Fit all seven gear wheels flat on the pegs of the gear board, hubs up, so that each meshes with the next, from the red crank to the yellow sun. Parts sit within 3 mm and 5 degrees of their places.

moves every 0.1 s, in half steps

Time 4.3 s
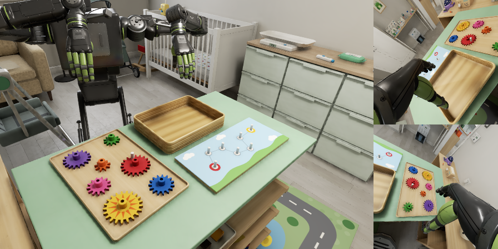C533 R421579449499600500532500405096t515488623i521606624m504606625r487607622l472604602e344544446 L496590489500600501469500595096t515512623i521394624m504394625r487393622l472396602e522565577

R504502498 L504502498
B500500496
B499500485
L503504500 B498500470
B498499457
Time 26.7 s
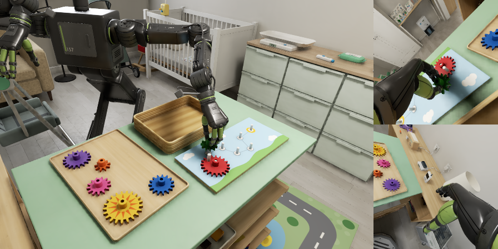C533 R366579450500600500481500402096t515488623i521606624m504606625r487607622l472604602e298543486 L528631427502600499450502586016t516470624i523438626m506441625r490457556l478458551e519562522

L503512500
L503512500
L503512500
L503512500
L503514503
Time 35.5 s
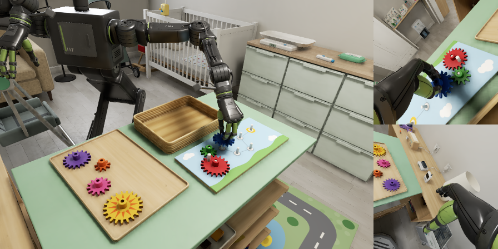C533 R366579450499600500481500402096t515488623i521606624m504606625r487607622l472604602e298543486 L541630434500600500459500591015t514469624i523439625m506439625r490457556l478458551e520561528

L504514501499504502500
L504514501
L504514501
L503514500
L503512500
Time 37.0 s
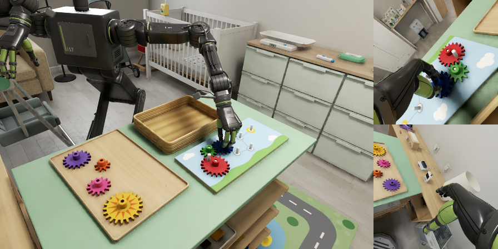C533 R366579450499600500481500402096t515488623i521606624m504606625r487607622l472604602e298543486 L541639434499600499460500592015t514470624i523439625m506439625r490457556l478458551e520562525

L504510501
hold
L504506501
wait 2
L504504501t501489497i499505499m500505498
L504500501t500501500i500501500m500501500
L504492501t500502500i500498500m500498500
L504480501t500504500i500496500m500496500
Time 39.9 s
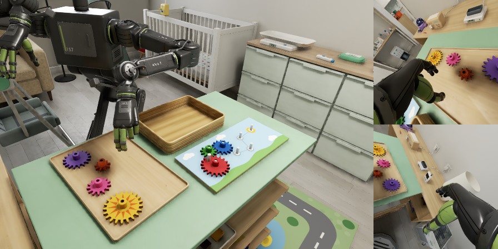C533 R366579450499600500481500402096t515488623i521606624m504606625r487607622l472604602e298543486 L450623411500600500493500600058t515490624i524417625m506417625r490460566l478461560e506574488

L412522479499508502500
L432540483500506500500
L463550491
L486548498e479514482
L497534500
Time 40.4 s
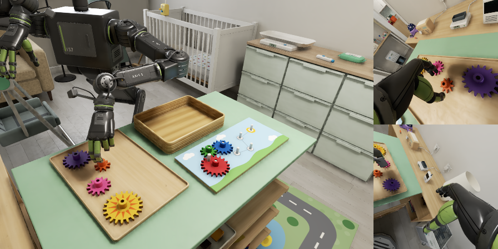C533 R366579450499600500481500402096t515488623i521606624m504606625r487607622l472604602e298543486 L434633407500600500498500600058t515490624i524417625m506417625r490460566l478461560e497579478

L503518500
L504508501
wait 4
L502500501
hold
hold
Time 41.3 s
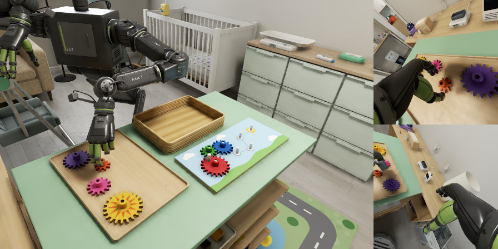C533 R366579450499600500481500402096t515488623i521606624m504606625r487607622l472604602e298543486 L434635407500600500497500600058t515490624i524417625m506417625r490460566l478461560e496580478

L500516503t500488500i500512500m501512500
L500532503
L502534501t500489500i500512500m500512500
L502526501t500490500i500512500m500512500
L502514501t500490500i500512500m500512500
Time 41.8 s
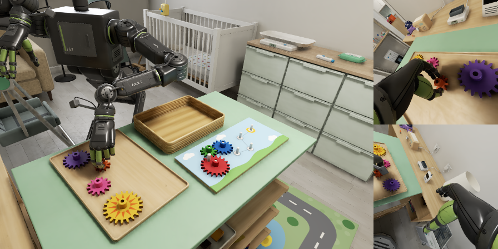C533 R366579450499600500481500402096t515488623i521606624m504606625r487607622l472604602e298543486 L433641407500600500498500600027t515476625i524434626m506434626r490460566l478461560e496582478

L502506501t500490500i500506500m500505500
Lt500495500i500505500m500504500
Lt500497499i500503499m500503499
Lt501489496i499508497m499508497r500499498l500499498
Lt502480493i498511496m499510495r500500497l501500497
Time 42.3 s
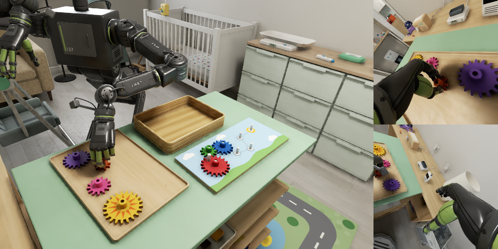C533 R366579450499600500481500402096t515488623i521606624m504606625r487607622l472604602e298543486 L433642407500600500498500600016t515471624i524440625m506439625r490460565l478461559e496583478

Lt502478492m499510495l501499497
Lt502478492i498511496m500511495r500500497l501499497
L502498501i498512496r500500497
L502490501t502479493r500500497l500500498
L503476500r500500497l500500498
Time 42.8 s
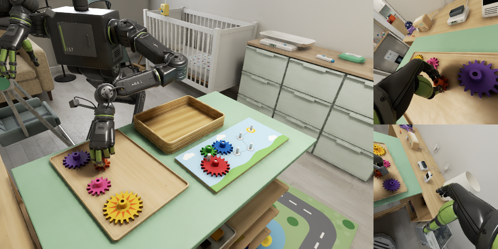C533 R366579450499600500481500402096t515488623i521606624m504606625r487607622l472604602e298543486 L433640407500600500498500600015t515470624i524440625m507440625r490460561l479460555e496582478

L504456501
L506440502502498501500m499510496r500499497l500499498
L513422503502496501500
L527416505500494500500e510460501
L560440513500490500500r499499499l500499498e525464520
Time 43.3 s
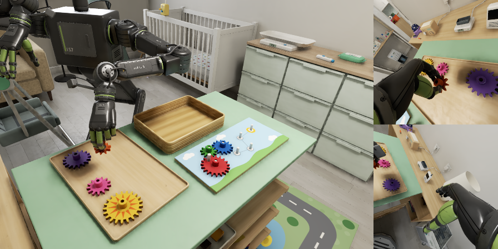C533 R366579450500600500481500402096t515488623i521606624m504606625r487607622l472604602e298543486 L437621408500600500494500600015t515470624i524440625m506440625r490459557l478459552e498575479

L596474518500488500500
L610494519500490500500
L612500518500490500500r500499499
L610502519500490500500
L610502519500490500500
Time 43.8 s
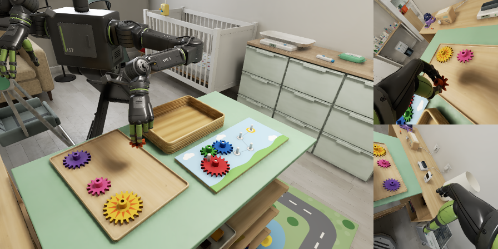C533 R366579450500600500481500402096t515488623i521606624m504606625r487607622l472604602e298544486 L467619413500600500483500599015t515470624i524440625m506440625r490458556l478458551e511571496

L610502519500490500500
L610504519500488500500
L610502519500488500500
L610502519500490500500
L610502519500490500500
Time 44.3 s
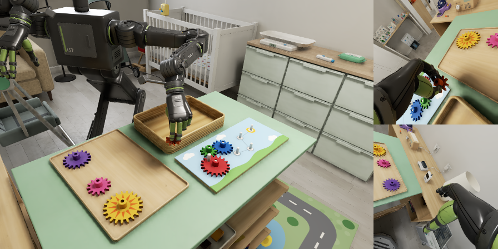C533 R366579450500600500481500402096t515488623i521606624m504606625r487607622l472604602e298544486 L497619418500600500473500596015t515470624i524440625m506440625r490458556l478458551e518567512

L612502521500490500500
L612502521500490500500
L610502519500488500500
L612502518500488500500
L612502518500490500500
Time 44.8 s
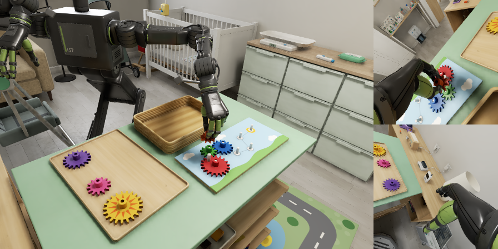C533 R366579450500600500481500402096t515488623i521606624m504606625r487607622l472604602e298544486 L528619423500600500463500593015t515470624i524440625m506440625r490458556l478458551e519564521

L610504519500490500500
L608506520500490500500
L599514517500490500500
L583526514500490500500
L556538509
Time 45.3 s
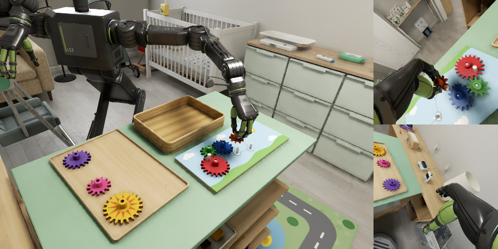C533 R366579450499600500481500402096t515488623i521606624m504606625r487607622l472604602e298544486 L553623427500600500455500589015t515470624i524440625m506440625r490458556l478458551e519564519

L529544504500496500500
L513534501
L504522501
L504510501
hold
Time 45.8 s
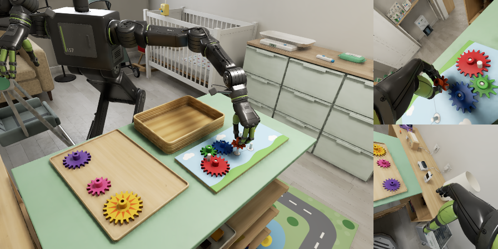C533 R366579450500600500481500402096t515488623i521606624m504606625r487607622l472604602e298544486 L555629427500600500454500589015t515470624i524440625m506440625r490458556l478458551e519565517

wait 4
L506504500
hold
hold
hold
L504506501
L506510502498500499500
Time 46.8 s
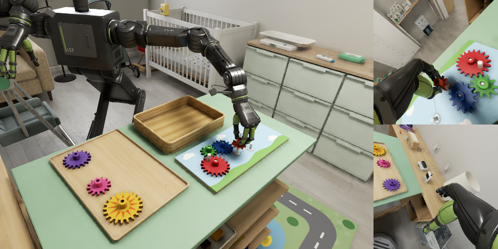C533 R366579450499600500481500402096t515488623i521606624m504606625r487607622l472604602e298544486 L555629427500600500454500589015t515470624i524440625m506440625r490458556l478458551e519565517

L506512502
L506512502497502500500
L504514501
L504514501500500500500
L503514500
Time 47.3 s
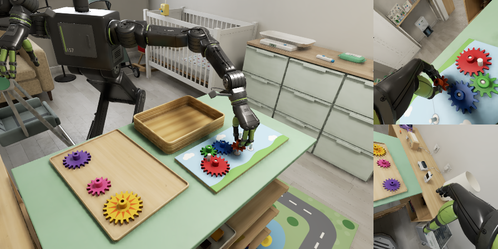C533 R366579450499600500481500402096t515488623i521606624m504606625r487607622l472604602e298544486 L555632428501600499454501589015t515470624i524440625m506440625r490458556l478458551e519566517

L503514500
L504512501
L506512500
L506514500
L504514501i497513496r500499500
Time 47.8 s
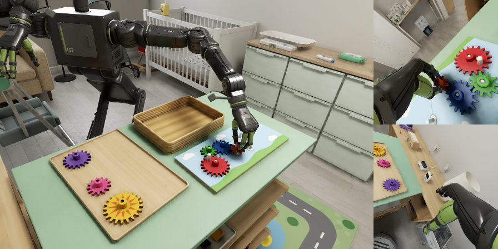C533 R366579450499600500481500402096t515488623i521606624m504606625r487607622l472604602e298544486 L555635427501600499454501589015t515470624i524440625m506440625r490458556l478458551e518566516

L504514501
L504514501
L506514500
L506512500
L504514501
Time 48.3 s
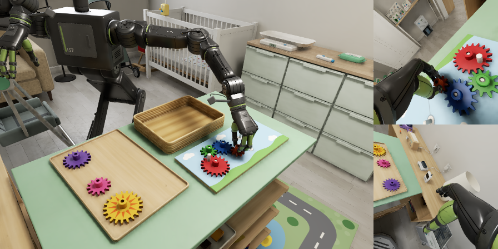C533 R366579450499600500481500402096t515488623i521606624m504606625r487607622l472604602e298544486 L555638427501600499454501589015t515470624i523440626m506440625r490457556l478458551e518567515

L504514501
L506512500
hold
hold
L504506501t502484495i499509496m500507497
L504502501t500495499i499503499m500502499
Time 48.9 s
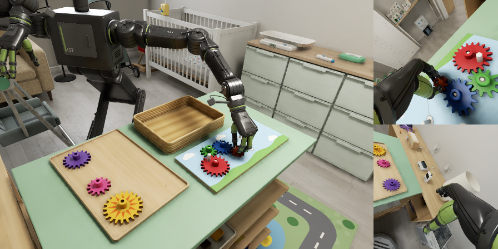C533 R366579450500600500481500402096t515488623i521606624m504606625r487607622l472604602e298544486 L555639427501600499454501589015t515470624i523440626m506440625r490457556l478458551e518567515

L506494502t500501500i500499500m500499500
L506482502t500503500i499497500m500497500
L504462501t500504500i500495500m500495500
L498448499500502500500t500516500i500481500m500482500r500502503l500502504
L476442497500504500500t500518500i500478500m500479500r500501503l500501503
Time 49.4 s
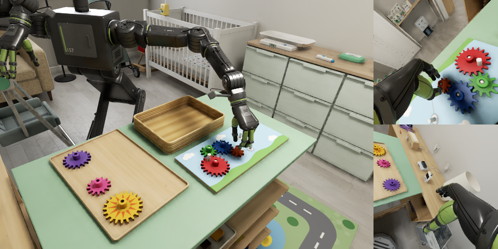C533 R366579450499600500481500402096t515488623i521606624m504606625r487607622l472604602e298544486 L554631427501600499455501589030t515477624i523432626m506432625r490457557l478459551e519565518

L446448495500508500500t500513500i500484500m500484500r500502507l501502506
L420470494500510500500r500500504
L404492491500510503500r500500504l500500503
L399502491500510503500r500500502l500500502
L397502490500510500500r500500502l500500502e503502505
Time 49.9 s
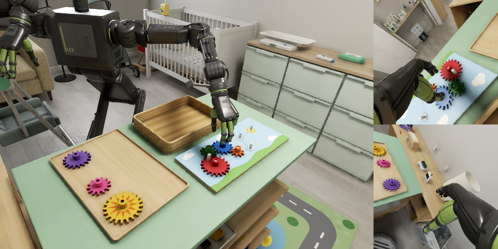C533 R366579450499600500481500402096t515488623i521606624m504606625r487607622l472604602e298544486 L532623425500600499462501593059t515490624i523416626m506416625r490459564l478460557e519562523

L397502490500512500500e501508496
L396502489502512501500r500501501
L396504492502512501500r500501501
L397502490500510503500
L399502491502510501500
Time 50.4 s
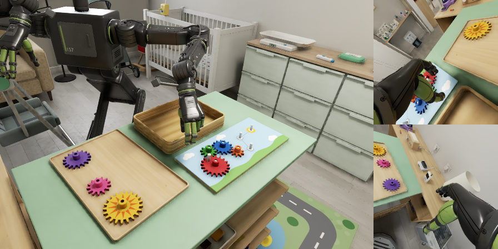C533 R366579450499600500481500402096t515488623i521606624m504606625r487607622l472604602e298543486 L502623423500600499472501596059t515490624i523416626m506416625r490460565l478461559e519564519

L396502492500512500500
L397502490500512500500
L397502490502512501500
L396502492502510501500
L396500492499510502500
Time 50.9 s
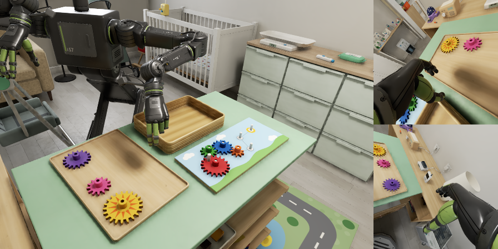C533 R366579450499600500481500402096t515488623i521606624m504606625r487607622l472604602e298543486 L473623420500600500483500598059t515490624i523416626m506416625r490460566l478461559e516569506

L397500490499512502500e470518431
L397502490502512501500e464518426
L396502492502510501500e455518421
L397502493500510500500e449518421
L397500490500512500500
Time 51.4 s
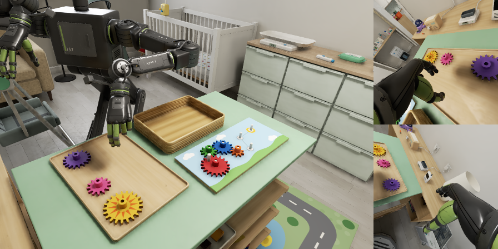C533 R366579450499600500481500402096t515488623i521606624m504606625r487607622l472604602e298543486 L443623417500600500493500600059t515490624i523416626m506416625r490460566l478461559e506574488

L396502492500512500500
L396502492500510500500
L399506491502510501500
L412522492502510501500
L430540495499506502500
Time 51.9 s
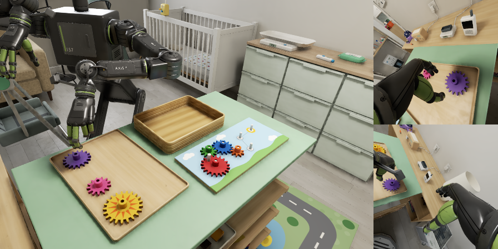C533 R366579450499600500481500402096t515488623i521606624m504606625r487607622l472604602e298543486 L415625414500600501503499600059t515490624i523416626m506416625r490460566l478461559e489579471

L462550498e459518474
L487546499e475512486
L499532502e482514493
L502520501
hold
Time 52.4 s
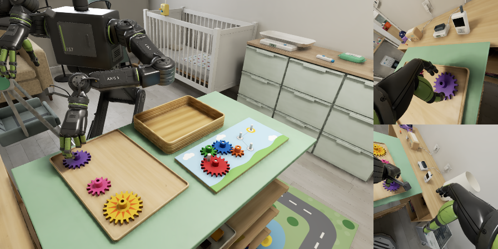C533 R366579450499600500481500402096t515488623i521606624m504606625r487607622l472604602e298543486 L409635414500600500504500600059t515490624i523416626m506416625r490460566l478461559e484583469

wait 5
L503500503
hold
hold
hold
L502516501t500488500i500510500m500512500
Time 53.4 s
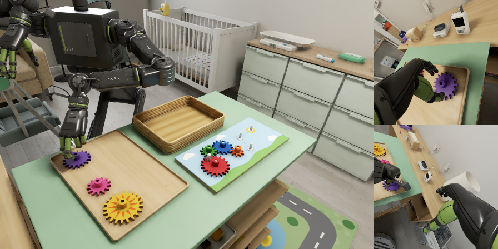C533 R366579450499600500481500402096t515488623i521606624m504606625r487607622l472604602e298543486 L409635414500600500504500600058t515490624i523416626m506417625r490460566l478461559e484583469

L502530501
L503532503t500489500i500511500m500512500
L502524501t500490500i500514500m500512500
L502514501t500490500i500514500m500512500
Lt500490500i500508499m500506500
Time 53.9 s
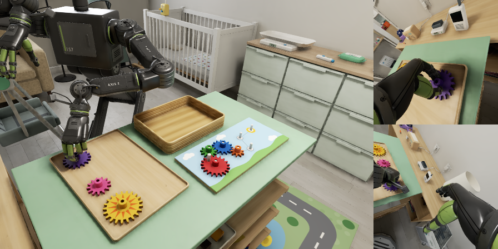C533 R366579450499600500481500402096t515488623i521606624m504606625r487607622l472604602e298543486 L409642414500600500504500600020t515472625i524437626m506437626r490460566l478461559e483586469

L504500501500500500500t500496500i500505499m500505500
Lt501497499i500504499m500502499
Lt501489496i499509498m500507497r500500498l501500499
Lt502480493i498512496m500510495r500500497l501500497
L502500501t502478492i498512496m499510495
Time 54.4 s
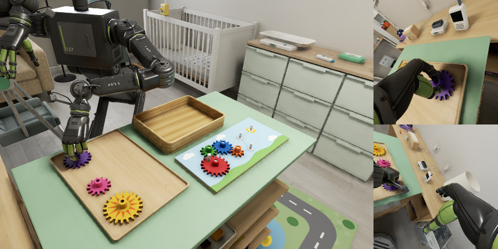C533 R366579450499600500481500402096t515488623i521606624m504606625r487607622l472604602e298543486 L409642414500600500504500600016t515470624i524440626m506439625r490460563l479460557e484586469

Lt503477492i498513495m499511495r500500497
Li498513496m499511496r500500497l500500498
Lt503478493l500500498
L502494501r500500497l500499498
L502484501
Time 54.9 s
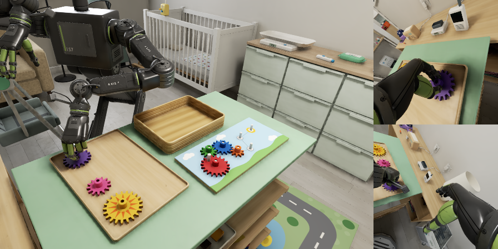C533 R366579450499600500481500402096t515488623i521606624m504606625r487607622l472604602e298543486 L409641414500600500504500600015t515470624i524440626m506440625r490460559l479460554e484586469

L503466500t503480493i497511496m500509496r500499497l500499498
L503448503t502482494i498510496m500508496l500499498
L509432505500496500500t502483495l500499498
L519416503500494500500m500507497r499499499e499458489
L544426507500492500500
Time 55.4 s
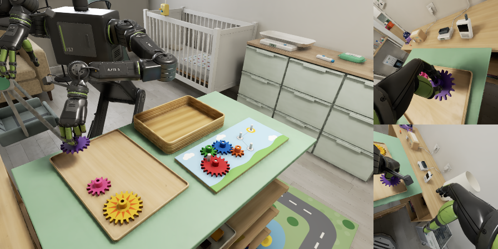C533 R366579450500600500481500402096t515488623i521606624m504606625r487607622l472604602e298543486 L412623414500600500501500600015t515471624i525441625m506440625r490459557l478458552e485579469

L583458511500490500500t502481494m500508497r499499499
L607486514502490501500
L614498515500490500500
L613502516500488500500
L612502515500488500500
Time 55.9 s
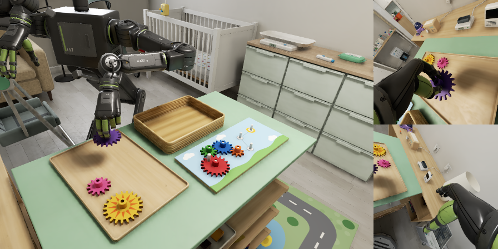C533 R366579450500600500481500402096t515488623i521606624m504606625r487607622l472604602e298543486 L441619418500600500490500600015t514470624i525440625m506440625r490458556l478458551e503574484

L612502515501490498500
L613502516501490498500
L614502515500488500500
L613500514500488500500
L612500515500490500500
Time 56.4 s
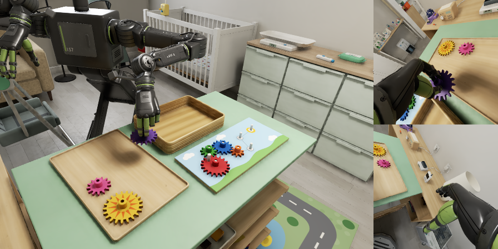C533 R366579450500600500481500402096t515488623i521606624m504606625r487607622l472604602e298543486 L471619422500600500480500598015t514470624i525440625m506440625r490458556l478458551e515569505

L612502515500490500500
L613502516500488500500t504481494i497510497r500499499
L613502516500488500500
L613502516500490500500
L612502515500490500500e508492539
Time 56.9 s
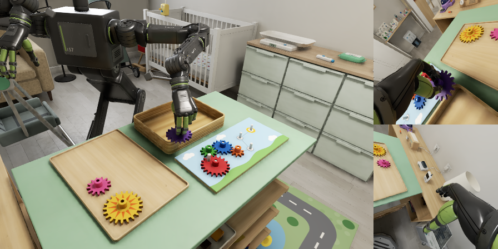C533 R366579450500600500481500402096t515488623i521606624m504606625r487607622l472604602e298543486 L502619426500600500470500595016t516470624i523440626m506440625r490457556l478458551e519562521

L612502515500488500500
L612502515500488500500
L613502516500490500500t501482494
L613502514500490500500
L613502514500488500500
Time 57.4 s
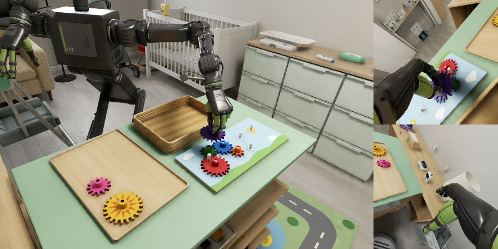C533 R366579450500600500481500402096t515488623i521606624m504606625r487607622l472604602e298543486 L532619430500600500460500592015t516470624i523440626m506440625r490457556l478458551e520561527

L612502515500488500500
L613502516500490500500
L614504515498490499500
L607510514498490499500
L594522513500490500500
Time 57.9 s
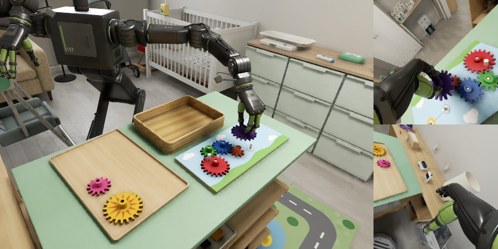C533 R366579450500600500481500402096t515488623i521606624m504606625r487607622l472604602e298543486 L562620434500600500451500587015t515470624i523440626m506440625r490457556l478458551e520563523

L572534509500492500500
L544544504500494500500
L523542504501496498500
L510528501
L506514500
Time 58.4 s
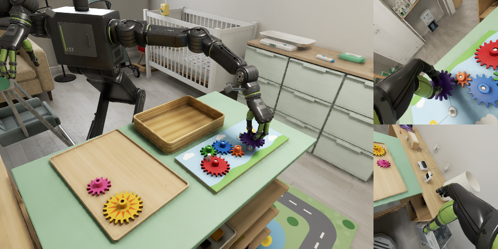C533 R366579450499600500481500402096t515488623i521606624m504606625r487607622l472604602e298543486 L569629434500600500448500585015t515470624i523440626m506440625r490457556l478458551e518566516

hold
hold
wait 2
Lt500481494m500508496
L507504501
L507506501
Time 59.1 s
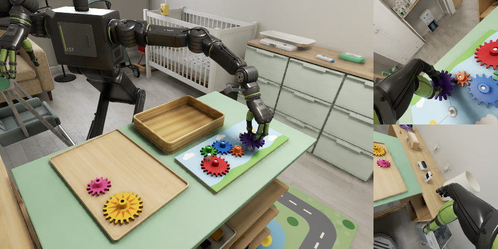C533 R366579450499600500481500402096t515488623i521606624m504606625r487607622l472604602e298543486 L569629435500600500448500585015t514470624i523440626m506440625r490457556l478458551e518566516

hold
hold
hold
L504504501497500500500t503481494
L506508502493498502500m499509496
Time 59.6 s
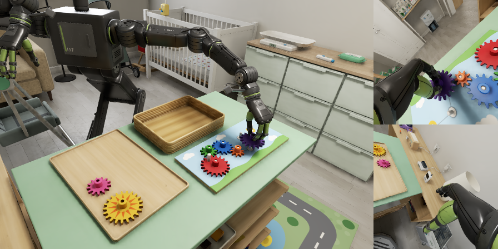C533 R366579450499600500481500402096t515488623i521606624m504606625r487607622l472604602e298543486 L569629435501600499447501585015t514470624i523440626m507439625r490457556l478458551e519565517

L507510504493496502500
L507512504496498502500
L506514502
L506516500499500502500
L506516500
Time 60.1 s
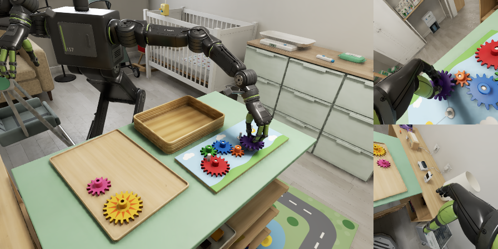C533 R366579450499600500481500402096t515488623i521606624m504606625r487607622l472604602e298543486 L569632435499600496446503584015t514470624i523440626m506440625r490457556l478458551e519565517

L506514500
L507514501
L507514501
L506516500
L506516500i498512496m500509496
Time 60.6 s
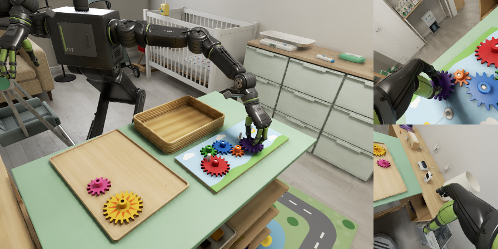C533 R366579450499600500481500402096t515488623i521606624m504606625r487607622l472604602e298543486 L569635435499600496446503584015t514470624i523440626m506440625r490457556l478458551e518566516

L506514500
L506514500
L506516500
L507516501
L507516501
